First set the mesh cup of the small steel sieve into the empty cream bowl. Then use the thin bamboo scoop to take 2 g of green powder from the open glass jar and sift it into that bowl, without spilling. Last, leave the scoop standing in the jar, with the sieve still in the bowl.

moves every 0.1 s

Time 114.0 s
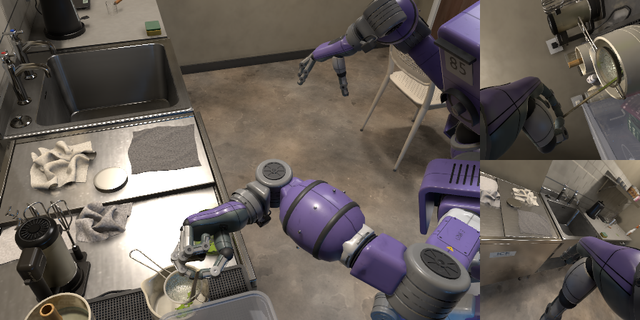C542 R552630470500600500413500550096t515488623i521606624m504606625r487607622e615613513 L482638337485523404598514488000t518462606i520447609m506456563r490457555e569631331

L496501503
L495502501
L496503498
L498503496
L501502495
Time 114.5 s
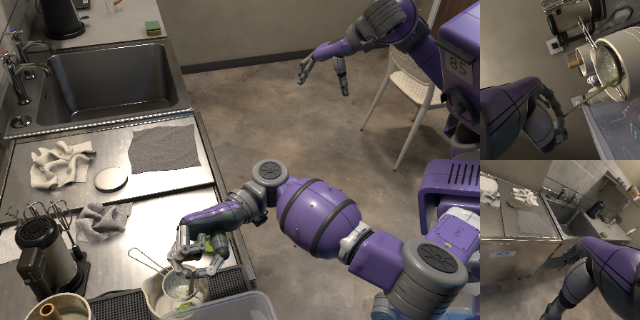C542 R553630470500600500413500550096t515488623i521606624m504606625r487607622e615613513 L481638337485523404598514488000t518463606i520447609m506456563r490457555e569631332

L503500496
L504499499
L504498502
L502498504
L499499505
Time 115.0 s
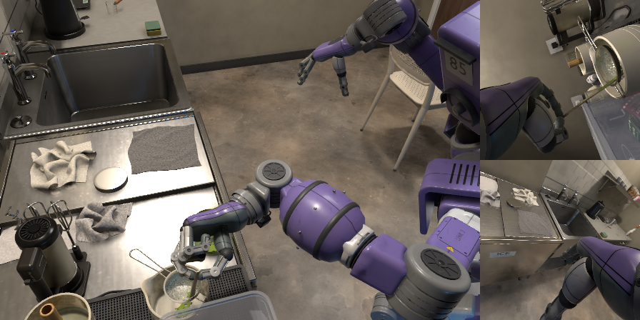C542 R553630470500600500413500550096t515488623i521606624m504606625r487607622e615613513 L482638336485523404598514488000t518463606i520447609m506456563r490457555e569631331

L496501503
L495502501
L497499500
L499495500
L500492500
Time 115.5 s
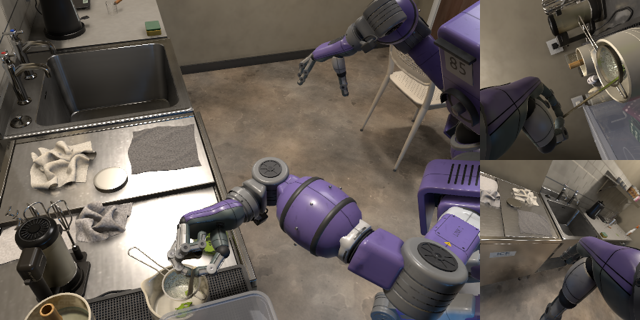C542 R552630470500600500413500550096t515488623i521606624m504606625r487607622e615613513 L481637337485523404598514488000t518462606i520447609m506456563r490457555e569630333

L500493500
hold
hold
hold
L500500499
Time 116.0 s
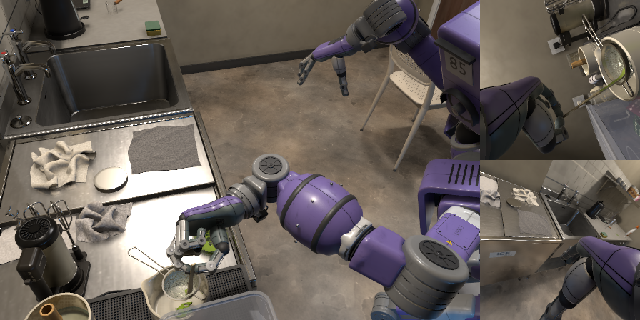C542 R552630470500600500413500550096t515488623i521606624m504606625r487607622e615613513 L481635337485523404598514488000t518462606i520447609m506456563r490457555e569629333

L501500497
L502500496
L502500495
L502499494
L502499494
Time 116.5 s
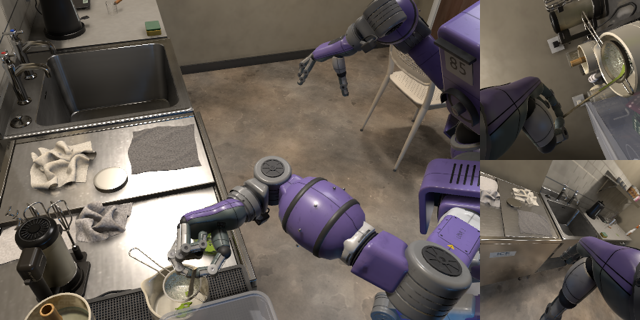C542 R552630470500600500413500550096t515488623i521606624m504606625r487607622e615613513 L481635335485523404598514488000t518462606i520447609m506456563r490457555e570631331

L503499495
L502499496
hold
L500498501
L499499503
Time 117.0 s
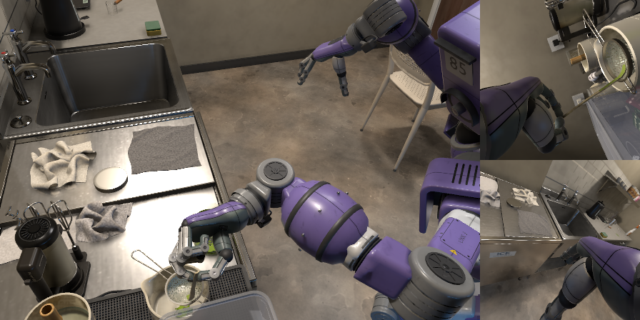C542 R552630470500600500413500550096t515488623i521606624m504606625r487607622e615613513 L482634334485523404598514488000t518462606i520447609m506456563r490457555e570632330

L498499504
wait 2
L500500500
hold
L500499500
L500496501500499500500
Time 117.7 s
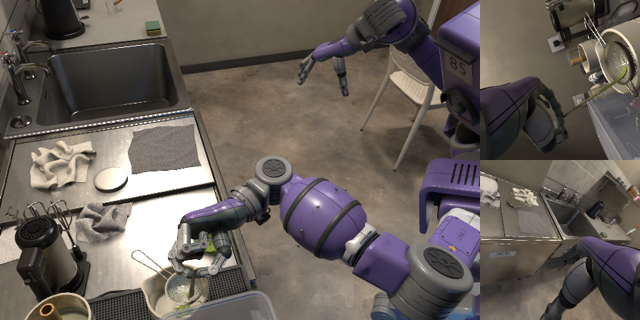C542 R552630470500600500413500550096t515488623i521606624m504606625r487607622e615613513 L482634335485523404598514488000t518462606i520447609m506456563r490457555e570631331

L499491504499498499500
L499485513
L499481523499499498500
L500482535499502498500
L501488544498506499500
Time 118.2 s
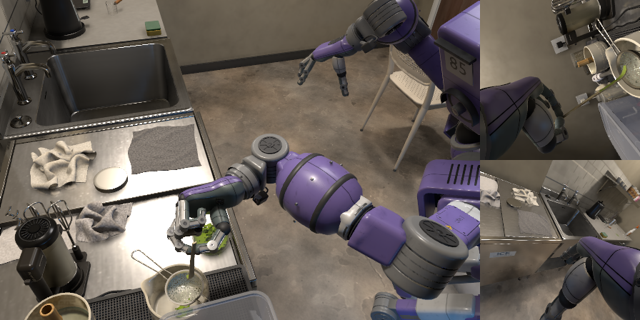C542 R552630470500600500413500550096t515488623i521606624m504606625r487607622e615613513 L481627343487521403599512489000t518462606i520447609m506456563r490457555e567622338

L501494551498510499500
L500498553499513499500
L500502554499514499500
L501506551499514499500
L502513546499513500500
